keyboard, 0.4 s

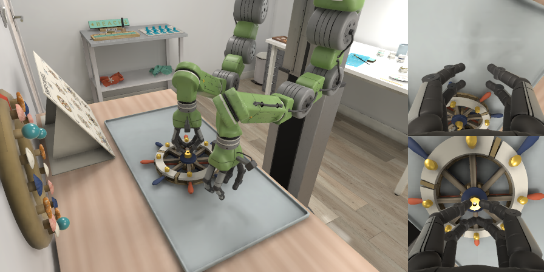R -43 566 815, 0 100 -1, -100 0 -8, 12, tips 19 -15 145, 18 13 146, -18 5 145, -18 -5 145. L 71 558 611, 0 100 0, -71 0 -70, 40, tips 19 28 147, 18 -28 147, -18 -28 146, -18 28 146. Base. Camera 630, 1 54 84, 100 -3 0

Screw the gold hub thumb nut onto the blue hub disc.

R> a4 r1 w1 q14 z16 thumb 1 -23 10 index 0 34 15 middle 0 36 16 ring 0 -36 16
